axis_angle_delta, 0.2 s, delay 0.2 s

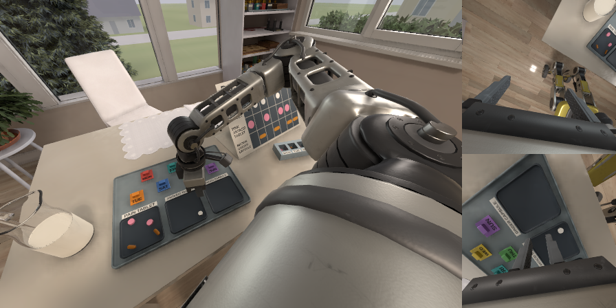R 335 -187 822, 0 0 -100, -79 61 0, 28. L 221 337 1108, 0 0 -100, 0 -100 0, 110. Base. Head -48 46. Camera 94 -60 1234, 47 -52 -72, -74 -67 0

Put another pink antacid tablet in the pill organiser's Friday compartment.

right position: 3.3 9.8 -0.4; rotation: -0.05 -0.14 -0.99 0.7
left position: 0.0 0.0 0.0; rotation: -1.00 -0.06 -0.07 0.1
base: 0.0 0.0 0.0
